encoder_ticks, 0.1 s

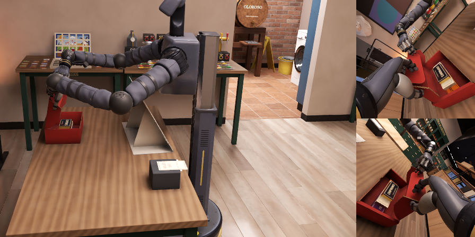R joints 63 27 -53 68 107 -67 -74, 627 -51 204, 19 36 -91, -11 93 35, 29, tips 13 29 123, 22 68 124, 7 77 124, -10 40 62, -21 40 56. L joints 59 44 -54 81 111 -60 -70, 609 148 203, 24 -32 -91, -5 94 -35, 61, tips 13 -9 125, 24 -83 126, 6 -87 125, -10 -40 61, -21 -39 56. Torso joints 683. Base. Camera 197 1906 790, -9 -93 -35, -100 7 5
2769,2351,1442,2823,3268,1283,1205,29,13,29,123,22,68,124,7,77,124,-10,40,62,-21,40,56,2721,2544,1438,2969,3314,1362,1257,61,13,-9,125,24,-83,126,6,-87,125,-10,-40,61,-21,-39,56,683,0,0,2048

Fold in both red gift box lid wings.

2755,2354,1444,2848,3261,1315,1246,12,16,32,122,23,66,124,6,71,124,-10,40,59,-21,40,55,2710,2548,1439,2990,3306,1395,1294,56,15,-12,125,24,-83,126,6,-87,125,-10,-40,59,-21,-39,54,683,0,0,2048
